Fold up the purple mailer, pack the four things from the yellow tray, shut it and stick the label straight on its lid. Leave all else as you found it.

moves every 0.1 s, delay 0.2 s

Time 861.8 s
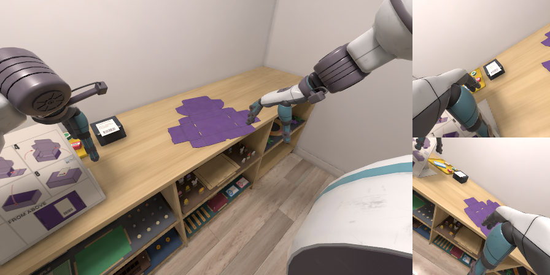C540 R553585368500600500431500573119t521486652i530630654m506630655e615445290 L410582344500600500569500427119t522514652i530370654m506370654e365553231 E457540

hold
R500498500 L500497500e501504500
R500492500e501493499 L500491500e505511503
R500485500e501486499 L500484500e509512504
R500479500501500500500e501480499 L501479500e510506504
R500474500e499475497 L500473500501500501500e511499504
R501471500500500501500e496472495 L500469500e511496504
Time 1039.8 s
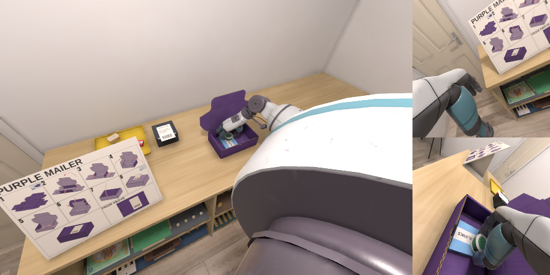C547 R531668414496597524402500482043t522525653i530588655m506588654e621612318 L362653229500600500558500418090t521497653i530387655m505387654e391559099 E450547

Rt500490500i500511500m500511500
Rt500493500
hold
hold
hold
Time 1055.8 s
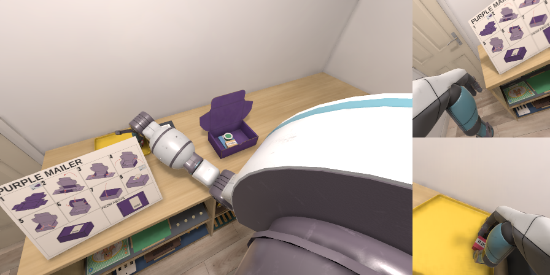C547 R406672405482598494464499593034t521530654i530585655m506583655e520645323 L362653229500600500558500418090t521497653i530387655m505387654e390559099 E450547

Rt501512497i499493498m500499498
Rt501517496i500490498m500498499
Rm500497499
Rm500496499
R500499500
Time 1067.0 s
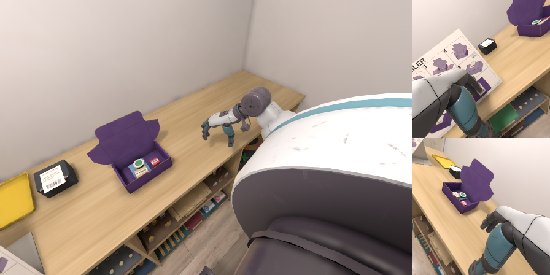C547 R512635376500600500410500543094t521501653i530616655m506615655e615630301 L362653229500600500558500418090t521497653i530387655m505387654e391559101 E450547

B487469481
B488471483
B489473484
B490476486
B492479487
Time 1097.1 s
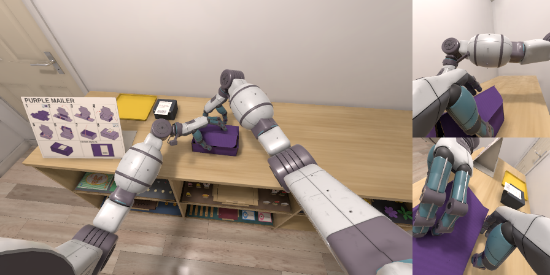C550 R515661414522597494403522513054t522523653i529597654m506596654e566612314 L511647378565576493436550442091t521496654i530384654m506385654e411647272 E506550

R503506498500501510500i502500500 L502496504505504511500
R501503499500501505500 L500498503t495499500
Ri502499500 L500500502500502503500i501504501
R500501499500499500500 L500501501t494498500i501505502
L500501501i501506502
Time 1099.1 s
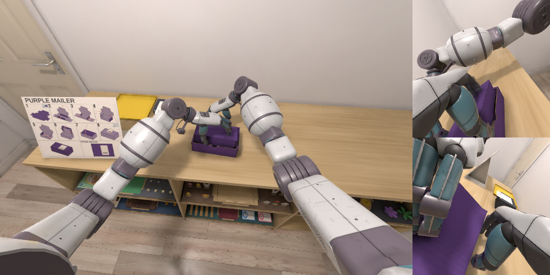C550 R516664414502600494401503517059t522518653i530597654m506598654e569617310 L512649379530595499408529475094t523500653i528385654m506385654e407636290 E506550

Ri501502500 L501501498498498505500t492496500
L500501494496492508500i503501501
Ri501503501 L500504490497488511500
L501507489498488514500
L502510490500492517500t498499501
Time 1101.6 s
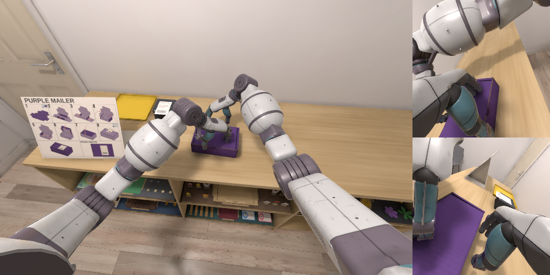C550 R517658416502600494401503516060t522518653i530598654m506598654e569613312 L510650374501600502410502457093t521499653i530385655m506386655e405633292 E506550

R534465488e538494495 L446481502503493493500t500489500i500511500m500511500
R536467488e540492495 L444482506504492492500t500489500i500511500m500511500
R533472489 L445485510506490492500t500490500i500511500m500511500
R523481492 L448489521509487491500t500491500i500511500m500511500e474501465
R515487495 L451491533513484490500t500491500i500511500m500511500e487508465
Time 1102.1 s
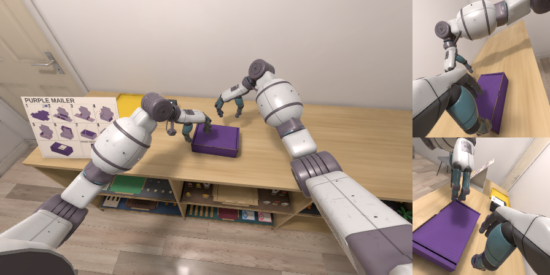C550 R532641412502600495401503516060t522518653i530598654m506598654e585611310 L485639377512599510417515446062t522483653i530400655m506402655e384630279 E506550

R506494497 L457495541517481489500t500491500i500506500m500506500
L461500545519479489500t500492500i500506500m500505500
L461507544522476488500t500500499i500503499m500502499
L458513538524474487500t500495499i500508499m500505499
L456524526526472486500t500499500i500502500m500501500
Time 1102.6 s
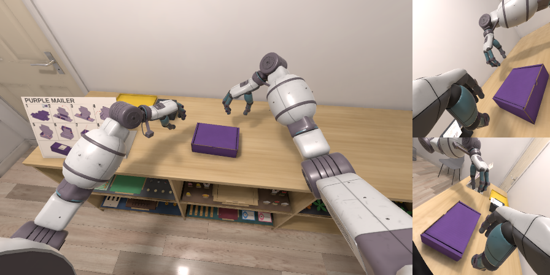C550 R538636410502600494401503516060t522518653i530598654m506598654e588611309 L461635397523588541443546432036t522470653i530413655m506414655e386639261 E506550

L456531516527471486500t500498500i500501500
L462538512522475489500t500502500i500498500
L471539514517481492500t500499500i500499500
L482532516510488495500
L492525514
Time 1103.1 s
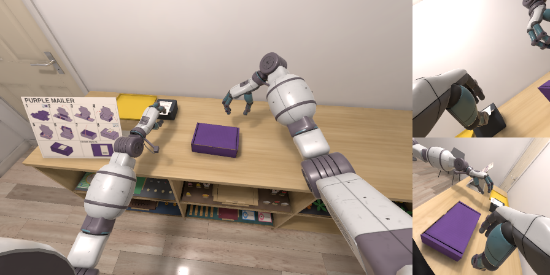C550 R538636410502600494401503516060t522518653i530598654m506598654e588611310 L441646409515561578486579441032t522469653i530417654m506416655e409654242 E506550

L498513509
hold
hold
hold
hold
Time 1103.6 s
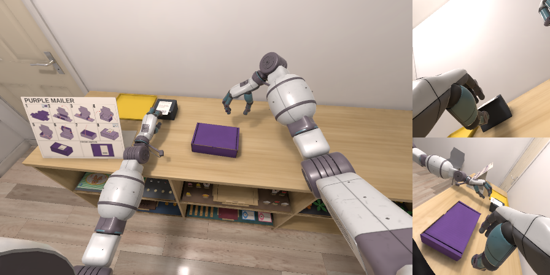C550 R538636410502600494401503516060t522518653i530598654m506598654e588610309 L435655415509553584495585447032t522468653i530416654m506416655e416655243 E506550

hold
R500500501
hold
hold
hold
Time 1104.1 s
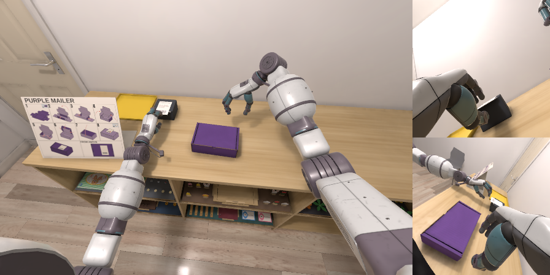C550 R538636410502600494401503516060t522518653i530598654m506598654e588610310 L435655415509553584495585447032t522468653i530416654m506416655e416655243 E506550

L501501511m500501500
L501502522t500499500i500501500
R500500501 L501503528t500493499i500505499m500503499
L502504527500501500500t500499500i500502500m500502500
L502502523t500498500i500501500
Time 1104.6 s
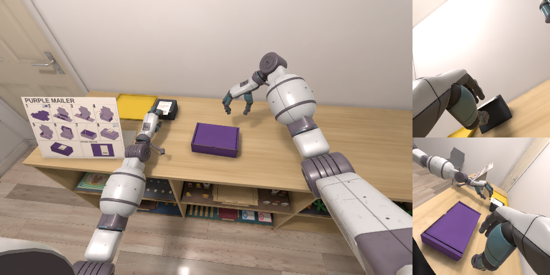C550 R538636410502600494401503516060t522518653i530598654m506598654e588610310 L436656421509553584495585447030t522467653i530416654m506417655e416654251 E506550

L501500517t500493498i500505499m500503499
L501499509t500502501i500499500m499500500
Lt500497500i500503500m500502500
Lt500504502i500498501m500499501
Lt500501501m500501501
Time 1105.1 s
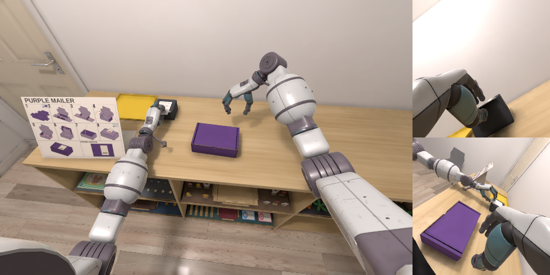C550 R538636410502600494401503516060t522518653i530598654m506598654e588610310 L437657430510553584495585447020t522461652i530421654m506420654e415652258 E506550

Lt500498500i500502500m500504500
Lt500494500i500504500m500506500
Li500505500m500506500
Lt500496500i500504500m500505500
Lt500496500i500505500m500506500
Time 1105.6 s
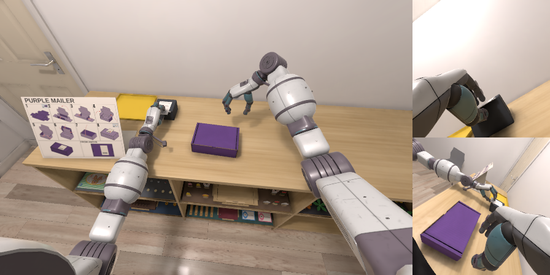C550 R538636410502600494401503516060t522518653i530598654m506598654e588610310 L437657430510553584495585447017t522460653i530423654m506424655e415652258 E506550

Lt500496500i500505500m500506500
Lt500496500i500505500m500506500
L500501500t500495500i500505500m500501499
Lt500495500i500505500
Lt500499500
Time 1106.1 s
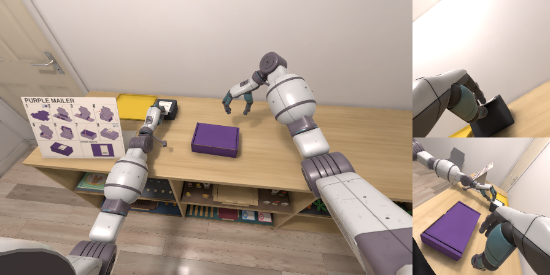C550 R538636410502600494401503516060t522518653i530598654m506598654e588610310 L437656430510553584495585447005t522456654i530430655m506430656e415652258 E506550

Lt500493497i500505498m500506498
Lt501486495i500509496m501508498
Lt502480492i500512494m501509497
Lt502483494
Li499512495
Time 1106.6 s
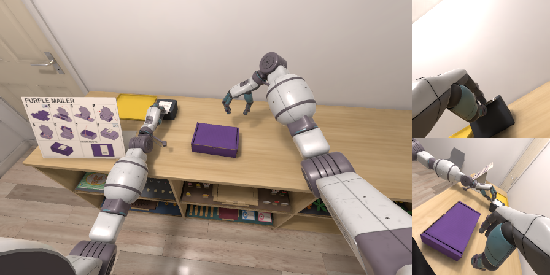C550 R538636410502600494401503516060t522518653i530598654m506598654e588610310 L436656430509552585495585448000t522451652i530432655m506431655e415652259 E506550

Lt501486495
L500504500499500500500m500509496
hold
hold
hold
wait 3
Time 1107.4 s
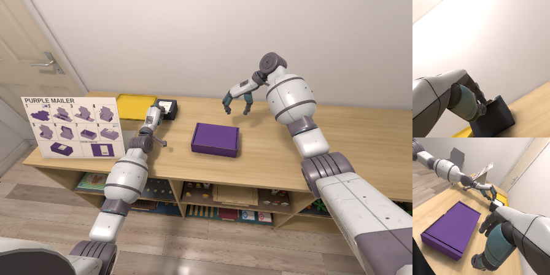C550 R538636410502600494401503516060t522518653i530598654m506598654e588610310 L437656430509552585494585448000t522450652i530432654m506431655e415652259 E506550

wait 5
L499503500
hold
hold
L499504500499499500500
hold
R501501498t500502500i500498500m500498500 L499502500
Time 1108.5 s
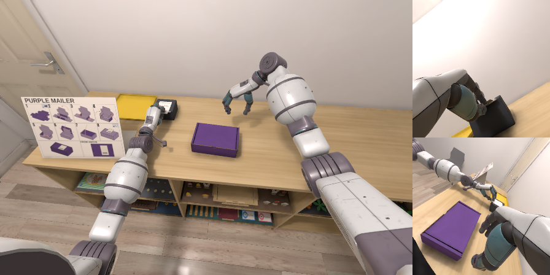C550 R538636410502600494401503516060t522518653i530598654m506598654e588610310 L436656430509552585494585448000t522450652i530432654m506432655e415652258 E506550

R507502488501502500500t500506500i500495500m500495500 L498495499e493499499
R514502477503504501500t500509500i500491500m500491500 L498487498e486497499
R521503467503505501500t500511500i500489500m500490500 L499477496e479494500
R523503463503505501500t500506500i500493500m500494500 L501466495e473491500
R519502468503505501500t500504499i500498500m500499500 L504451491e464488500
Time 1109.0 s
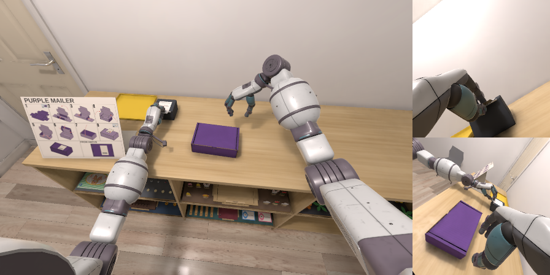C550 R541637405502600496402502519050t522523654i530594654m506593654e592615304 L437655429509553584494585448000t522450652i530433654m506432655e415652258 E506550

R512503476502503501500t499500500i500499500m500499500 L509446488501499499500t502488496i499511496m501505498e462486501
R505502489t499503500i500496500m500496500 L519456486
Rt500499500i500499500m500499500 L529471483
Rt501508498i500495499m500497499 L542481478500501500500
Rt500502500i500499500m500499500 L551490473500502500500
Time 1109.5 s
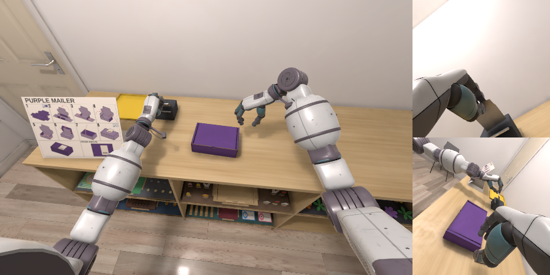C550 R549638392500600501403500525034t521530653i530585654m506585654e602623290 L443633424509553584495585448000t521450652i529434654m506434654e401648258 E506550

R501500499t500504500i500498500 L554496470500502500500e525513485
Rt500508498i500495499m500497499 L554499470500502500500e529513484
Rt500499500i500500501m500499500 L554502471500502500500e534514482
Ri500502501 L555502471e538513481
Ri500503501m500501501 L555503471500502500500e538512480
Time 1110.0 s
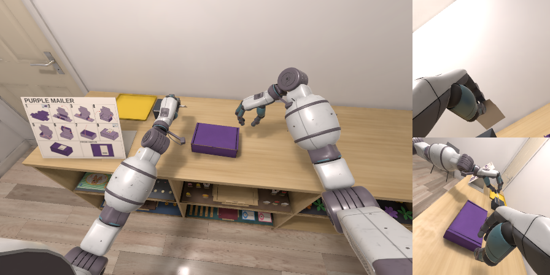C550 R549638392500600500403500525026t522536652i530582654m506583654e602623289 L467629411511553584493585447000t521450652i529434654m506434654e411652252 E506550

L555501471e535509482
L555502471500502500500e519505490
L553501472e500500502
L548502474500502500500e488497512
L540501479e494497510
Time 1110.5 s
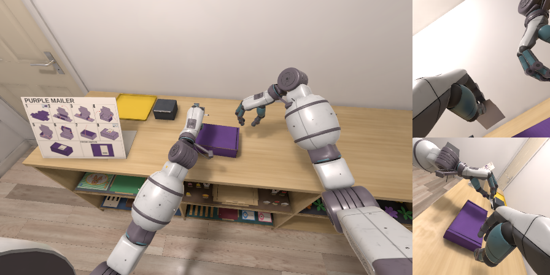C550 R549638392500600500403500525030t522533653i530583655m506583655e602623290 L499630394513553584492585448000t521450652i529434654m506434654e428658244 E506550

L529502484e502499505
L520501490t503487496i500512495m500504498e501499505
L510502495e497499505
L502500499500501500500e497499503
hold
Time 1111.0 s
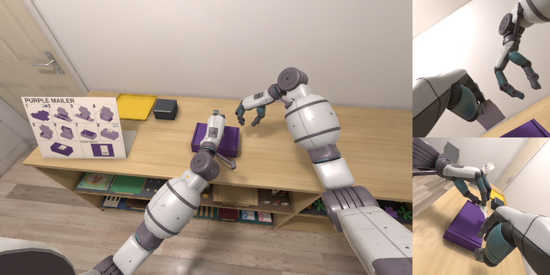C550 R549638392500600500403500525030t522533653i530583655m506583655e602623289 L515631385514553584491585448000t522450652i529434654m506434654e427657247 E506550

hold
L502509498500503500500
L504518496500505500500
L503522495500504500500
L501520496500503500500
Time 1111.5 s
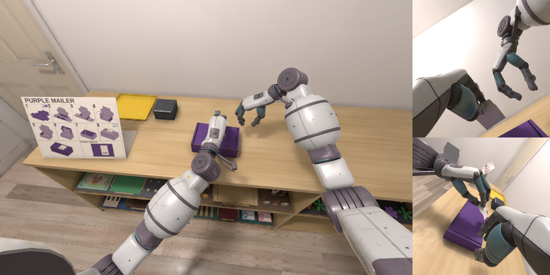C550 R549638392500600500403500525030t522533653i530583655m506583655e602623289 L516632385516553583490585448000t522450652i529434654m506434654e426657247 E506550

L500520494e499501487
L498521491e501502483
L498521489e504503480
L498522489e503502482
L499518492e497500490
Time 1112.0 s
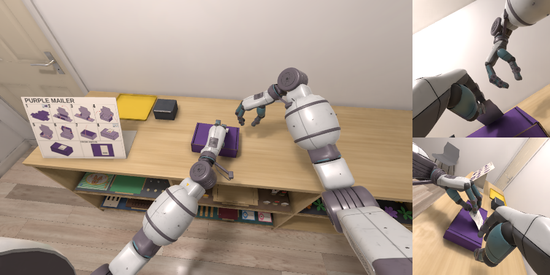C550 R549638392500600500403500525030t522533653i530583655m506583655e602623289 L517643381520553583488585449000t522450652i529434654m506434654e426658240 E506550

L499516494e495499494
L499510497e497500497
L500504499e500500498
hold
hold
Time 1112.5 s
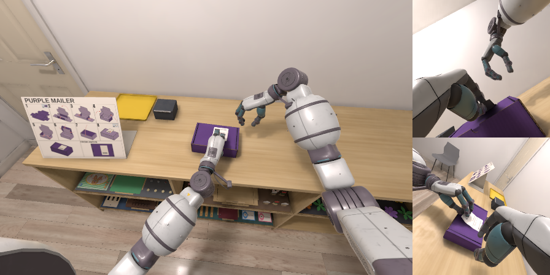C550 R549638391500600500403500525030t522533653i530583655m506583655e602623289 L516651377520553583488585449000t522450652i529434654m506434654e425658234 E506550

hold
hold
R489502501
R478506502
R465510503
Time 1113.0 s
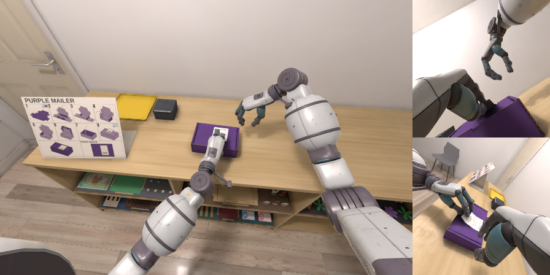C550 R549638392500600500403500525030t522533653i530583655m506583655e601623290 L516652377520553582488585449000t522450652i529434654m506434654e425658234 E506550

R459511505
R455513504
R458515503
R464519502
R471521501
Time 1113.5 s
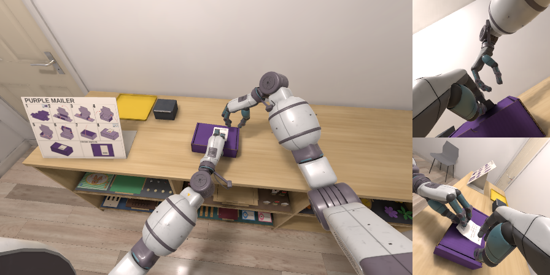C550 R529644393501600500403501525030t522533653i530583655m506583655e590626293 L516652377520553582488585449000t522450652i529434654m506434654e425658234 E506550

R482521500
R492518500
R499511500
hold
hold
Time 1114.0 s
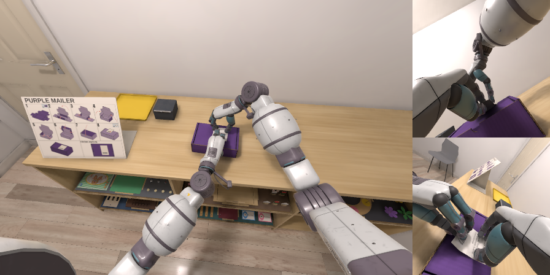C550 R518654394501600500403501525030t522533653i530583655m506583655e585629292 L516652377520553582488585449000t522450652i529434654m506434654e425658234 E506550

R500501500
hold
R500503500
R500506500
R500509500
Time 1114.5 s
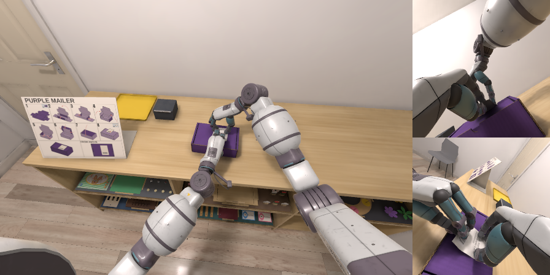C550 R518654394500600500403500525030t522533653i530583655m506583655e585629292 L516652377520553582488585449000t522450652i529434654m506434654e425658234 E506550

R501510500 Lt503487495i500512494m500503498
R501511500i500502500
R501512500
Rt500500501i500503501
hold
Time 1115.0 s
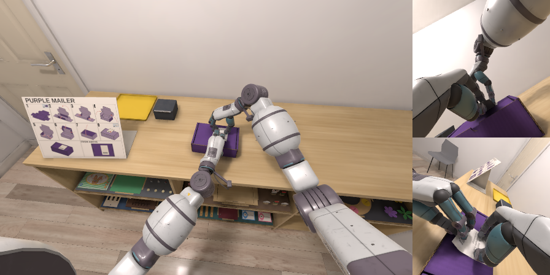C550 R518655395499600500403499525030t521533653i530582654m506583655e585630293 L516652378520553582488585448000t522450652i530434653m506434654e425658235 E506550

Rt500503500i500500501m500498500
R501512500500500500500t501507498i500497499m500497499
Rm500498499
Rt500504500i500498500
Rm500501500 Lt502490496i499509496m500502499
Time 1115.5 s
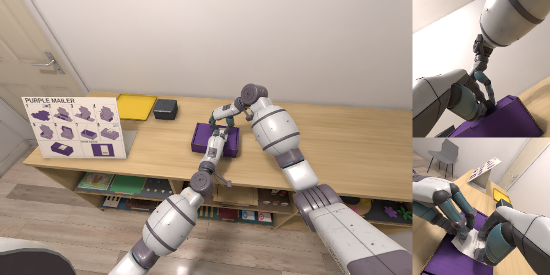C550 R518655395500600500403500525028t521533653i530582654m506582654e585629293 L516653378520553582488585448000t522450652i530434653m506434654e425658235 E506550

Rt501505500i500497500 L500496501t501497499i500503499m500501500
Rt501503499i500498500 L501494502t500501500i500499500m500499500
Rt500502499 L501494502
Rt500501500i500499500 L501494502t500498500
Rt500501500 L500494502t500497499
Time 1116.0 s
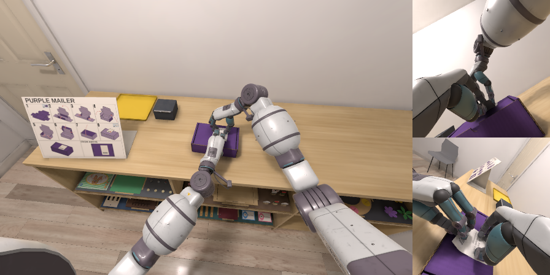C550 R518655395500600500403500525027t521535653i530582654m506582654e585629293 L516651378520553582488585448000t522453653i530434653m506434654e425658235 E506550

L500494502t501498499i500498500m500498500
Rm500501500 L500495501t501501498i500495500m500494500
Ri500500501 L500496498t500507499i500490501m500489500
Rt500500501 L500498496t500510498i500487501m500488500
Rt500501500 L499499495t500509499i500491501
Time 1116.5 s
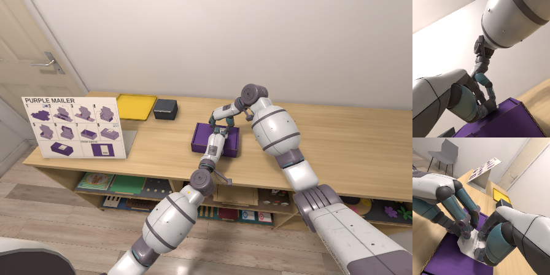C550 R518655395500600500403500525027t521534653i530582654m506582654e585630293 L516650379520553582488585448005t522457653i530432653m506431654e425658236 E506550

Ri500501500 L499498494
L499498492t499501499
R501512500t500499500 L499498492
L499499492t500498499
Rt499500500 L499498492t500497500e495500495
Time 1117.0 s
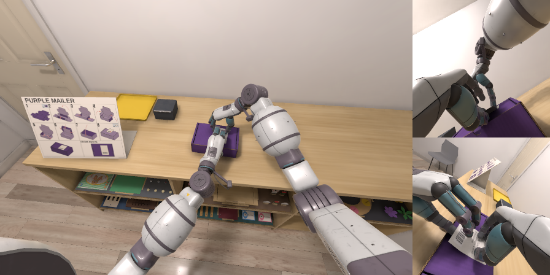C550 R518655394499600500403499525026t522535653i530580654m506583654e585630292 L516650377520553583488585449030t521470653i530420654m506419654e425658234 E506550

Rt498502500i500501500m500499500 L499498492t500497500e495500495
Rt497503500i500499500 L499499492t500497500e495499495
L500499492t500497500e496499495
hold
R501512500t496501500 L499499497
